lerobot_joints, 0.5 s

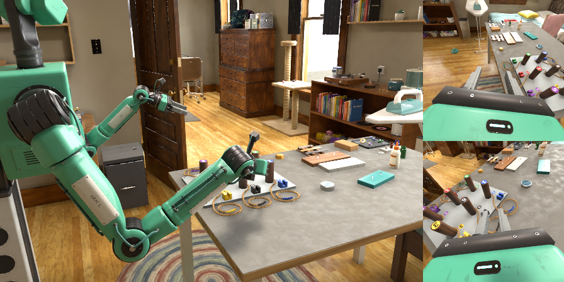R joints 23 9 3 98 46 -72 143, 701 -202 950, 67 57 -47, 65 -76 2, 22. L joints 13 35 4 123 -142 66 -1, 617 356 1056, 89 -19 -41, -26 -96 -11, 55. Torso joints 662. Base. Camera 145 -1182 1420, 35 89 -31, 93 -37 -3
{"right_j1.pos": 23.0, "right_j2.pos": 8.6, "right_j3.pos": 2.5, "right_j4.pos": 98.5, "right_j5.pos": 46.0, "right_j6.pos": -72.0, "right_j7.pos": 142.9, "right_grip.pos": 20, "left_j1.pos": 12.9, "left_j2.pos": 34.8, "left_j3.pos": 4.3, "left_j4.pos": 122.6, "left_j5.pos": -142.1, "left_j6.pos": 66.0, "left_j7.pos": -0.9, "left_grip.pos": 50, "t1.pos": 661.6, "forward.pos": 0.0, "left.pos": 0.0, "turn_left.pos": 0.0}

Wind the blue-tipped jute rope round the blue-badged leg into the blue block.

{"right_j1.pos": 25.9, "right_j2.pos": 4.5, "right_j3.pos": 1.1, "right_j4.pos": 88.0, "right_j5.pos": 28.0, "right_j6.pos": -66.4, "right_j7.pos": 152.5, "right_grip.pos": 20, "left_j1.pos": 20.3, "left_j2.pos": 29.8, "left_j3.pos": -7.6, "left_j4.pos": 106.5, "left_j5.pos": -141.5, "left_j6.pos": 62.1, "left_j7.pos": -6.5, "left_grip.pos": 20, "t1.pos": 661.7, "forward.pos": 0.2, "left.pos": 0.1, "turn_left.pos": 0.0}
